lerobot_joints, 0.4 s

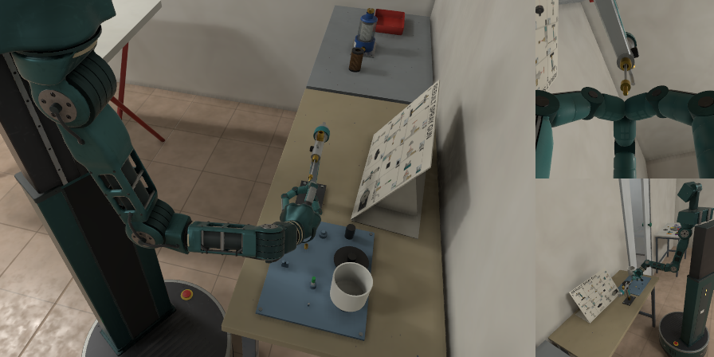R joints -34 6 92 54 -66 -115, 279 411 965, -51 86 0, -58 -34 74, 0, tips 0 -8 137, 7 4 138, -7 4 138. Torso joints 718. Base. Camera 718 -205 1735, -49 52 -70, 71 70 2
{"j1.pos": -34.3, "j2.pos": 5.8, "j3.pos": 92.0, "j4.pos": 54.0, "j5.pos": -65.6, "j6.pos": -115.0, "grip.pos": 0, "thumb_x.pos": 0.0, "thumb_y.pos": -8.0, "thumb_z.pos": 137.3, "index_x.pos": 7.1, "index_y.pos": 4.1, "index_z.pos": 137.7, "middle_x.pos": -7.4, "middle_y.pos": 4.3, "middle_z.pos": 137.6, "t1.pos": 717.5, "forward.pos": 0.0, "left.pos": 0.0, "turn_left.pos": 0.0}

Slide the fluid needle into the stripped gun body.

{"j1.pos": -35.2, "j2.pos": 5.8, "j3.pos": 92.0, "j4.pos": 53.6, "j5.pos": -64.9, "j6.pos": -114.5, "grip.pos": 0, "thumb_x.pos": 0.0, "thumb_y.pos": -4.1, "thumb_z.pos": 134.8, "index_x.pos": 2.2, "index_y.pos": 1.2, "index_z.pos": 134.0, "middle_x.pos": -2.5, "middle_y.pos": 1.3, "middle_z.pos": 133.9, "t1.pos": 717.6, "forward.pos": -0.1, "left.pos": 0.0, "turn_left.pos": 0.0}
